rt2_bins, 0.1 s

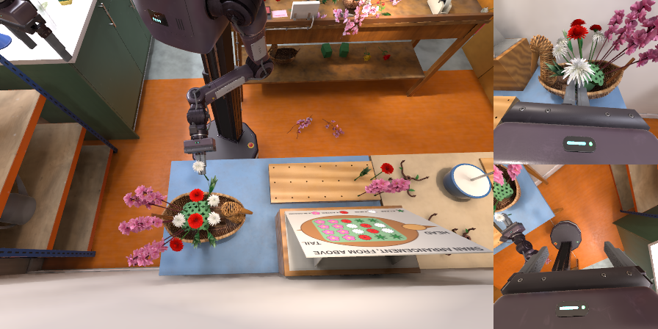R 401 -193 536, 0 -1 -100, 0 -100 1, 110. L 456 210 170, 83 44 -33, 43 -90 -12, 2. Base. Camera 659 493 960, -34 -16 -92, -39 92 -2

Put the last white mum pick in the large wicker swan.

0 128 128 128 128 128 128 0 145 122 134 133 127 127 254 128 128 128
